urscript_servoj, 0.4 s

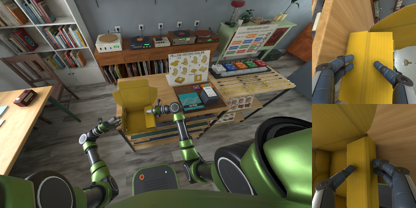R joints -3 -2 111 61 -79 92, 533 -53 64, 41 37 -83, 4 -92 -39, 41, tips 0 -31 145, 12 26 146, -12 28 147. L joints 29 -2 87 111 -96 77, 507 191 73, 50 -81 -31, 2 -35 94, 45, tips 0 31 145, 12 -31 146, -12 -31 147. Torso joints 638. Base. Head -10 54. Camera 104 -12 774, 58 -10 -81, -17 -99 0
servoj([-0.0541, -0.0281, 1.9411, 1.0625, -1.3792, 1.6003]) # right
rq_move(172) # right
set_thumb([0.000, -0.031, 0.145]) # right
set_index([0.012, 0.026, 0.146]) # right
set_middle([-0.012, 0.028, 0.147]) # right
servoj([0.5106, -0.0429, 1.5254, 1.9419, -1.6726, 1.3421]) # left
rq_move(164) # left
set_thumb([0.000, 0.031, 0.145]) # left
set_index([0.012, -0.031, 0.146]) # left
set_middle([-0.012, -0.031, 0.147]) # left
set_torso([0.638])
set_base([0.000, 0.000, 0.0000])
set_head([-0.1729, 0.9414])

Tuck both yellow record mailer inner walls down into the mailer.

servoj([-0.0542, -0.0282, 1.9375, 1.0611, -1.3785, 1.5984]) # right
rq_move(179) # right
set_thumb([0.000, -0.029, 0.145]) # right
set_index([0.012, 0.025, 0.146]) # right
set_middle([-0.012, 0.025, 0.146]) # right
servoj([0.4368, -0.0567, 1.6135, 1.8504, -1.6276, 1.3742]) # left
rq_move(160) # left
set_thumb([0.000, 0.033, 0.145]) # left
set_middle([-0.012, -0.031, 0.146]) # left
set_base([0.000, 0.000, -0.0002])
